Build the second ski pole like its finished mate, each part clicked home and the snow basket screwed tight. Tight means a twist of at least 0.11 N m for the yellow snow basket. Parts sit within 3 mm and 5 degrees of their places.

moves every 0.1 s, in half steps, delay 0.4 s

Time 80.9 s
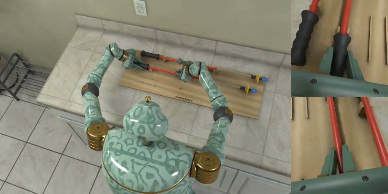C560 R500872493444573539535478591015e551835402 L452871511570571494466526410026e387830447

R512486491500498502500 L486486501
R526468480 L466468502
R532446462500500502500 L449446491
R530430444 L439430477
R520424429 L439422459
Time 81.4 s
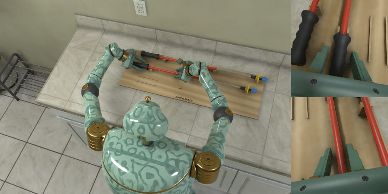C560 R500872493444573539535478591031e551835402 L452871511570571494466526410046e387830447

R506424422 L444422445500502498500
R497438433 L457438448
R496456449 L470456460
R498476474 L484478477
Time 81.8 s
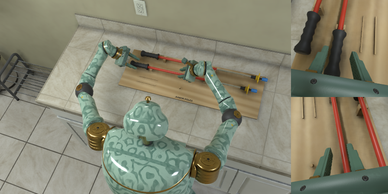C560 R506862486443572540535478591031e562833397 L442861510570571494466526410046e378826445

R500492490
hold
L502498500500500500500
hold
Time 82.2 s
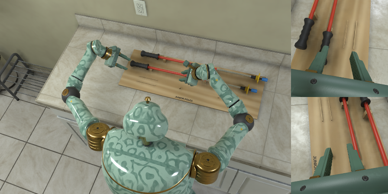C560 R507849472444572540535478591031e573829391 L432848500571570494466526410046e364821438

hold
hold
hold
hold
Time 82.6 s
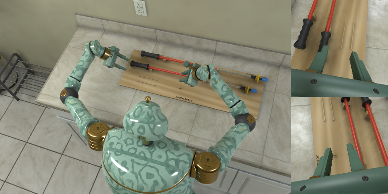C560 R507848471443572539535478591031e573829390 L432847499571570493465526410046e363821437

hold
hold
hold
hold
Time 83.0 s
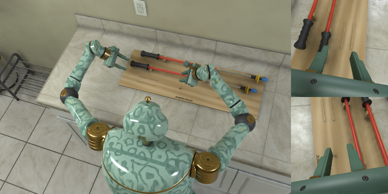C560 R507848471443572539535478591031e573829391 L432847499571570493466526410046e363821437

hold
hold
hold
hold
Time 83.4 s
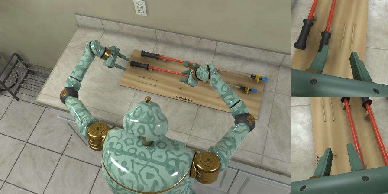C560 R507848471443572539535478591031e573829391 L432847499571570493466526410046e363821437

done
